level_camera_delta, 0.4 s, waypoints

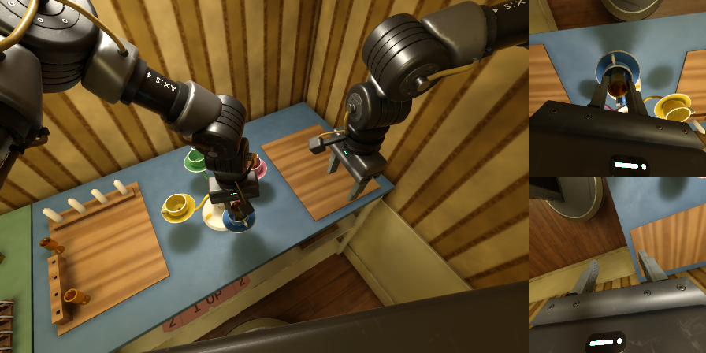R 174 449 319, 0 100 0, -39 0 92, 70. L -71 561 314, 0 100 0, -98 0 -19, 31. Base. Camera 1529, 0 80 60, 100 0 0

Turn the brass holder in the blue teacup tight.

R500500500 L500500499500513500469 B500500500
